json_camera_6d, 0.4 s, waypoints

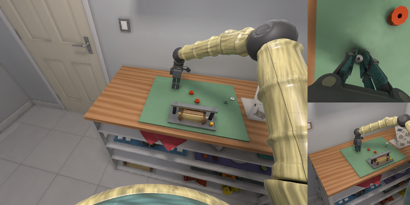R 158 -123 998, 0 72 70, -22 68 -70, 19. Base. Camera 640, 0 -72 -70
{"arm": {"position": [0.158, -0.123, 0.998], "rotation": [0.975, 0.154, -0.162, -0.223, 0.681, -0.697], "gripper": 0.019}, "base": [0.000, 0.000, 0.000]}

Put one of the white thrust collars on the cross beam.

{"arm": {"position": [0.158, -0.125, 0.995], "rotation": [0.975, 0.154, -0.162, -0.223, 0.682, -0.697], "gripper": 0.000}, "base": [0.000, 0.000, 0.000]}
